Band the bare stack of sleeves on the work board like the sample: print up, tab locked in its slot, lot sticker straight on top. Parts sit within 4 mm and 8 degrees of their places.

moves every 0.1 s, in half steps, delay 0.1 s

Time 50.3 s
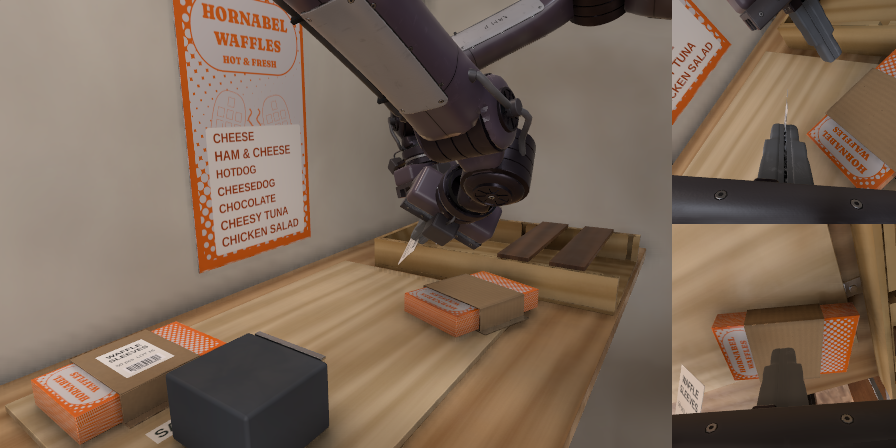C513 R542552440518594471585500553000e597454433 L532544415475551582579560487000e488467320

L580524536498516558500
L578532530489516557500
L573536524481516554500
L554538509475508546500
L535538497470498538500
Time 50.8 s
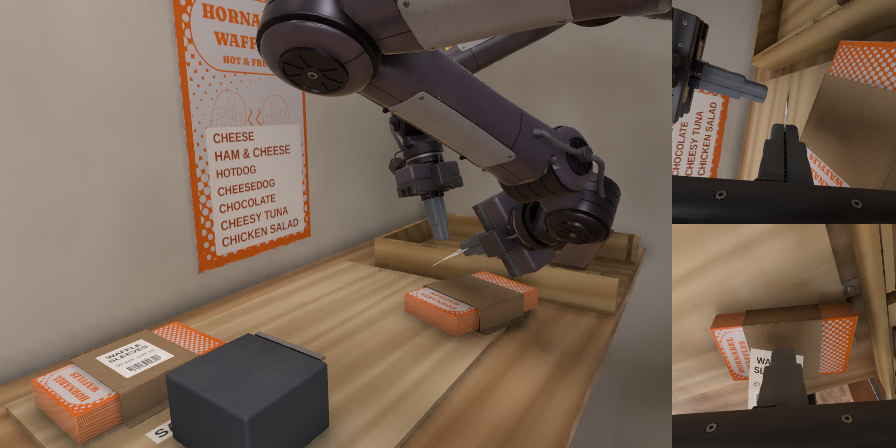C513 R543552440518594471585500553000e597454433 L551553423462545581537587468000e500489343

L521532490471494529500
L510518492483496515500
hold
hold
hold
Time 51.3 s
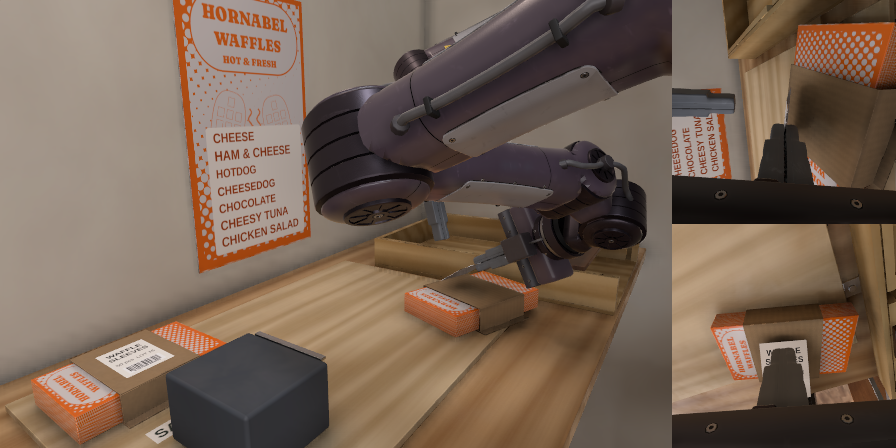C513 R543552440518594471585500553000e597454433 L554557422453550573526587457000e505507341

hold
hold
L501498496
hold
hold
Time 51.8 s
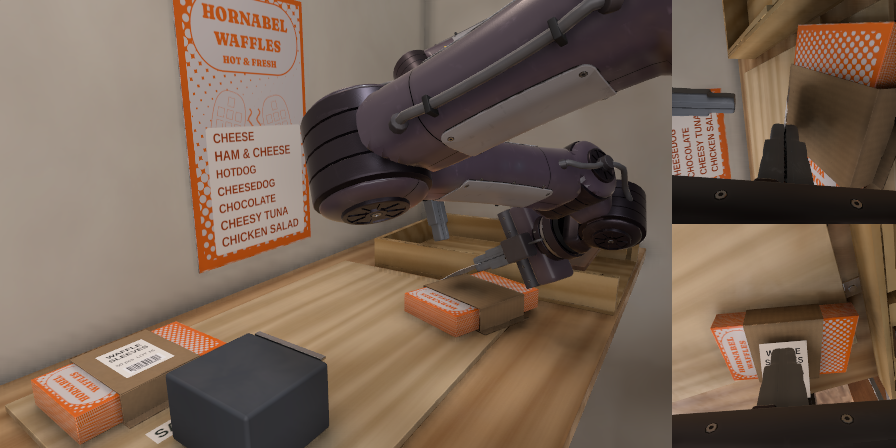C513 R543552440518594471585500553000e597454433 L554557422453550573527587457000e505507341

L501500498
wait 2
R509508487 L503502499
R518520473e507524514 L506508499500502500500
R521526468498500499500 L506512499
R521526468 L503510499
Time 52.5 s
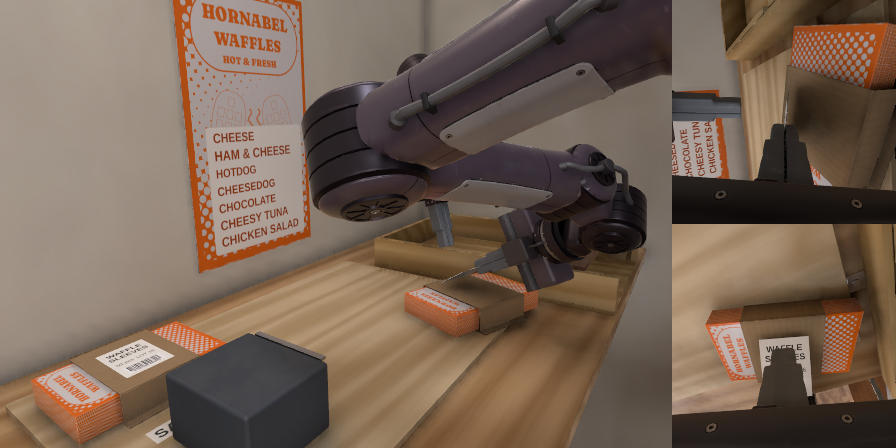C513 R545556436518594471585500553000e600457436 L554559422454550573526586457000e506506342

R521526468 L501510498
R522526467 L503512495
R518526473501500498500 L504512493
R510524481 L504512493
R506522487 L503512492
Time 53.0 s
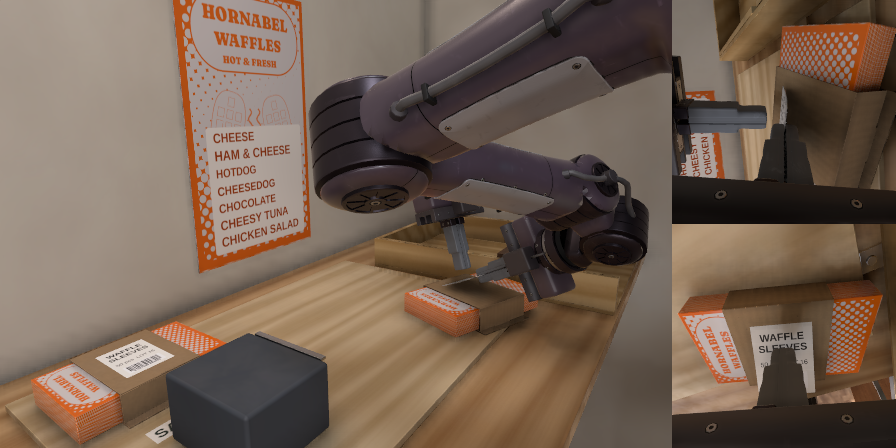C513 R550563429519594471585499553000e603460439 L555562421454550573526587457000e506505344

R503520495 L503512492
R503516499 L503508495
R501512498 L501502498500500500514
R501510498
R501508498
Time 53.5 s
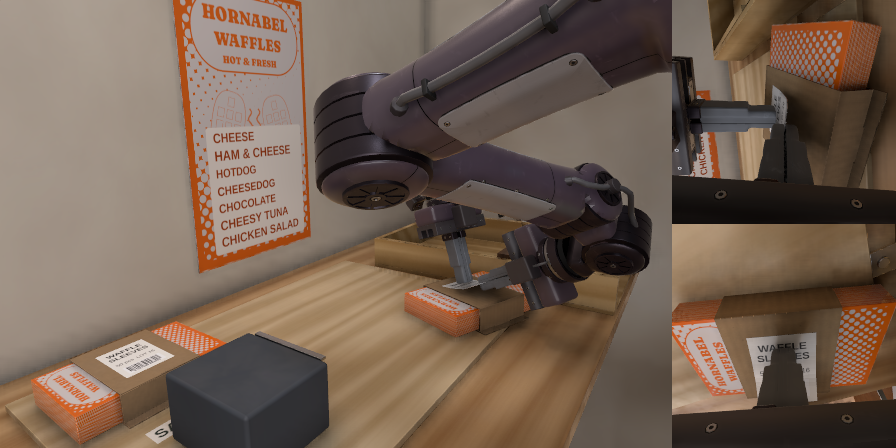C513 R550568429519594471585499553000e603463439 L555564421454550573526586457003e507505345

L502496497
R501504498
hold
hold
R505494492 L508498484
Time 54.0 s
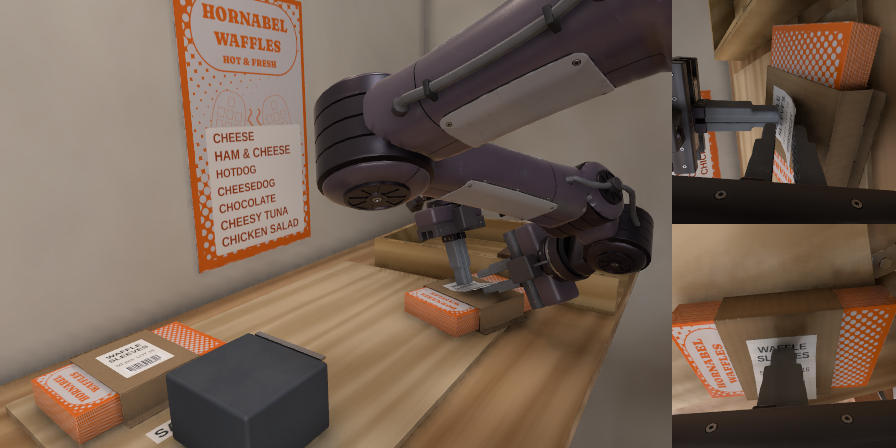C513 R550568429519594471585499553000e602463439 L556564420454550573526586457014e507505344

R511482483 L521496464500500500518
R516486475 L529482452
R520500470 L532462452502500501536
R514510476 L531452453
R507514490 L527452455
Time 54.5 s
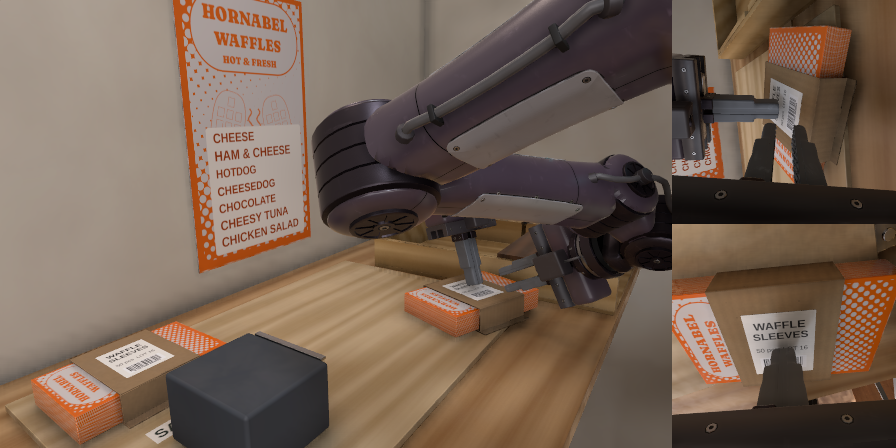C513 R553567423519594471585500553000e606463441 L563557409454550574526587457014e507512339

R501510498 L515468469
hold
R504494493 L500498500
R510482485
R515486477
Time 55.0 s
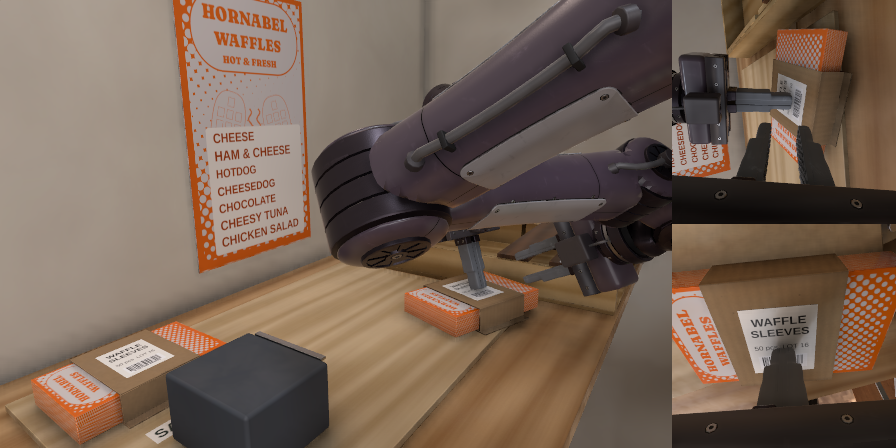C513 R554567422519594471585499553000e607462442 L564553406454550574526587457037e508515337

R519500472
R514512478
R505514492
R499510497
hold
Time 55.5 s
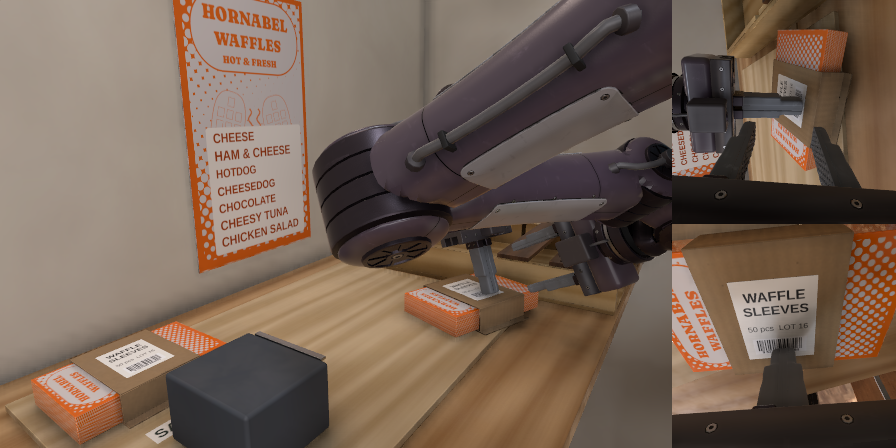C513 R557568418519594471585499553000e608463443 L565553406454550574526587458050e508515337

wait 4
L500500500
hold
hold
R498484499
R497462501501500503525
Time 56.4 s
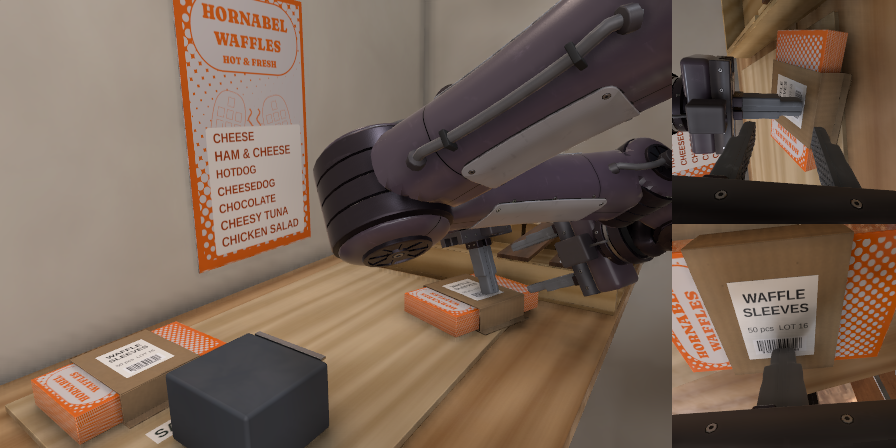C513 R557567418519594471585499553000e609463443 L565553406454550574526587458050e508515337

R497434505e511458495
R495414508500500500540 Le497494501
R491404513500500500540
R491410513500500500540
R495446508500500500531
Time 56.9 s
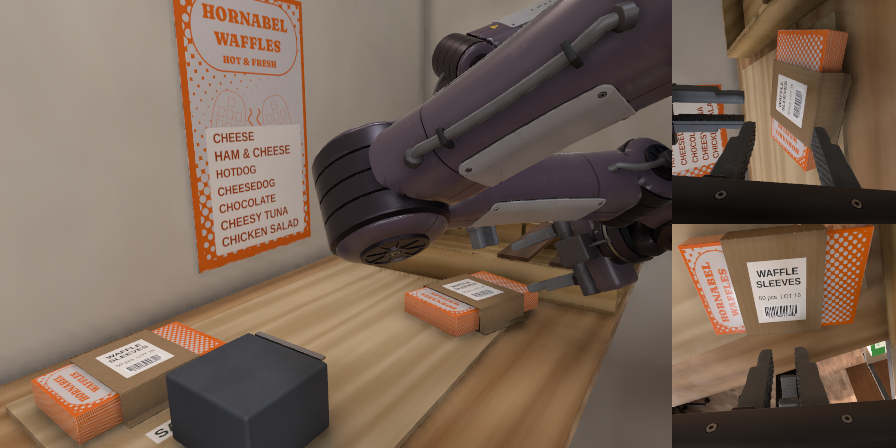C513 R555545421518594471585500553033e612450441 L565553406454550574526587458050e508514337

hold
hold
R502500497
hold
hold
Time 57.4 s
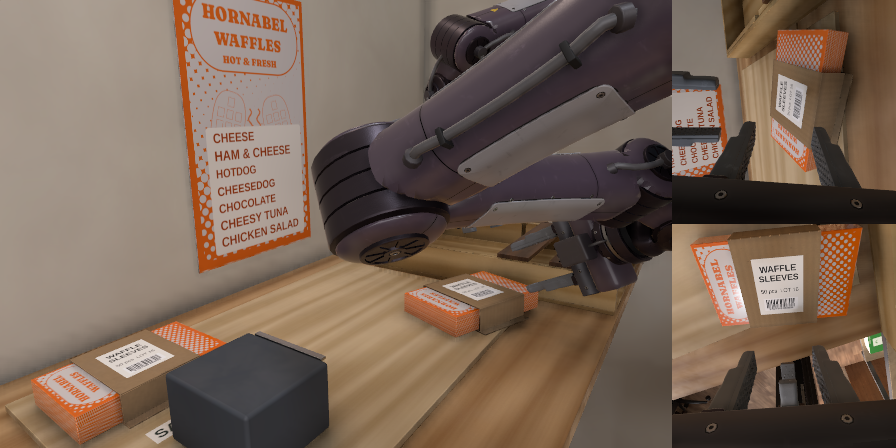C513 R554543421518594471585500553050e613449440 L565553406454550574526587458050e508514337

hold
L501498498
hold
hold
hold
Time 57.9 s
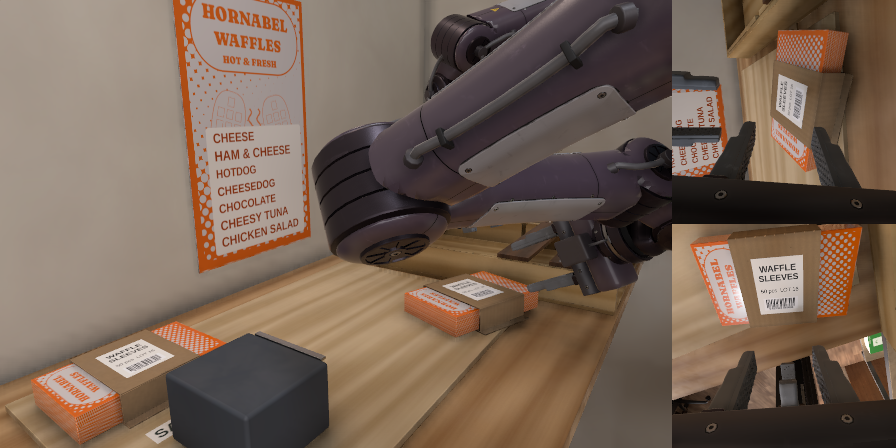C513 R554543421518594471585500553050e613449440 L565553406454550574526587458050e508514337

hold
hold
hold
hold
hold
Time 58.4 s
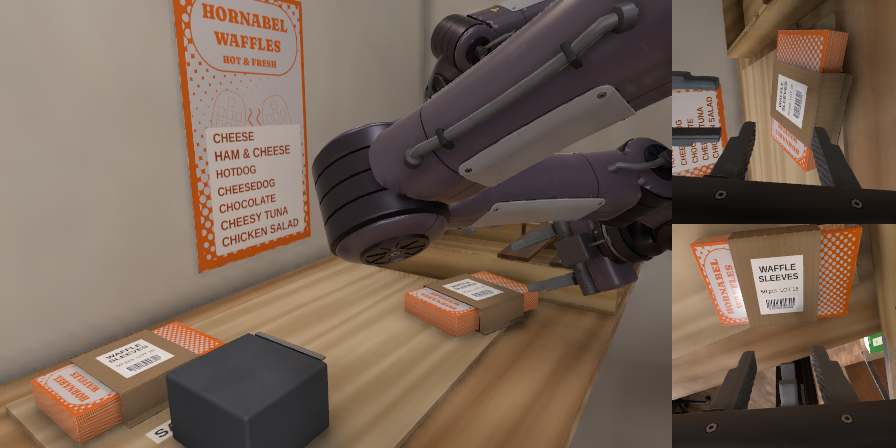C513 R554543421518594471585500553050e613449440 L565553406454550574526587458050e508514337

done
